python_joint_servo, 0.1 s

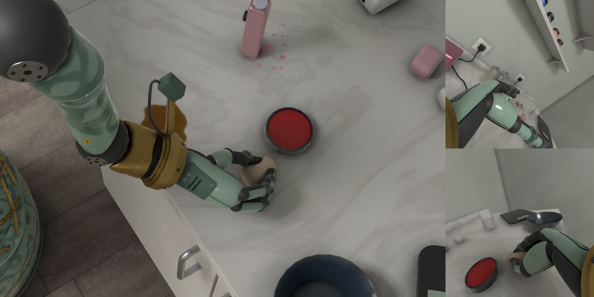R joints 94 5 -3 87 20 56 67, 523 -266 792, 78 25 -57, 30 -95 0, 9, tips 13 30 103, 17 50 104, 3 52 104. L joints 119 35 9 128 -59 73 75, 411 84 985, 27 -96 5, -96 -26 14, 81, tips 13 10 103, 18 -89 104, 3 -89 105. Torso joints 663. Camera 331 -531 1610, 18 34 -92, 96 -28 8
right.servo_j([1.634, 0.085, -0.047, 1.520, 0.352, 0.979, 1.173])
right.gripper.move(0.009)
right.move_thumb(0.013, 0.030, 0.103)
right.move_index(0.017, 0.050, 0.104)
right.move_middle(0.003, 0.052, 0.104)
left.servo_j([2.071, 0.606, 0.149, 2.241, -1.026, 1.273, 1.315])
left.gripper.move(0.081)
left.move_thumb(0.013, 0.010, 0.103)
left.move_index(0.018, -0.089, 0.104)
left.move_middle(0.003, -0.089, 0.105)
torso.move(0.663)

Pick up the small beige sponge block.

right.servo_j([1.698, 0.057, -0.026, 1.716, 0.365, 1.111, 1.200])
right.gripper.move(0.000)
right.move_thumb(0.014, 0.034, 0.102)
right.move_index(0.018, 0.046, 0.103)
right.move_middle(0.004, 0.050, 0.103)
